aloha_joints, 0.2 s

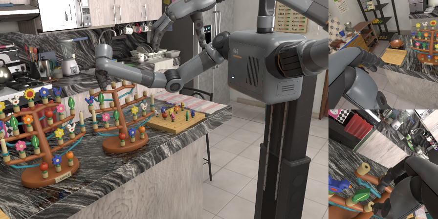R joints 44 27 -1 69 -22 -114 69, 609 -482 344, -13 -13 -98, 5 -99 12, 11, tips 17 27 124, 25 66 125, 6 44 75, -13 40 66. L joints 78 100 -40 106 119 -73 27, 532 278 640, -3 -34 -94, -96 26 -7, 96, tips 17 13 122, 29 -106 123, 6 -107 125, -18 -107 121. Torso joints 885. Base. Camera 836 969 743, -33 -88 -35, -93 36 -3
[1.364, 1.743, -0.696, 1.851, 2.082, -1.282, 0.471, 1.00, 0.017, 0.013, 0.122, 0.029, -0.106, 0.123, 0.006, -0.107, 0.125, -0.018, -0.107, 0.121, 0.767, 0.473, -0.011, 1.208, -0.382, -1.983, 1.204, 0.12, 0.017, 0.027, 0.124, 0.025, 0.066, 0.125, 0.006, 0.044, 0.075, -0.013, 0.040, 0.066, 0.885, 0.000, 0.000, 0.000]

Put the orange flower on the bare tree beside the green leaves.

[1.364, 1.745, -0.696, 1.854, 2.082, -1.280, 0.472, 1.00, 0.017, 0.013, 0.122, 0.029, -0.106, 0.123, 0.006, -0.107, 0.125, -0.018, -0.107, 0.121, 0.660, 0.350, 0.138, 1.419, -0.587, -2.012, 1.065, 0.12, 0.017, 0.027, 0.124, 0.025, 0.066, 0.125, 0.006, 0.044, 0.075, -0.013, 0.040, 0.066, 0.885, 0.000, 0.000, 0.000]
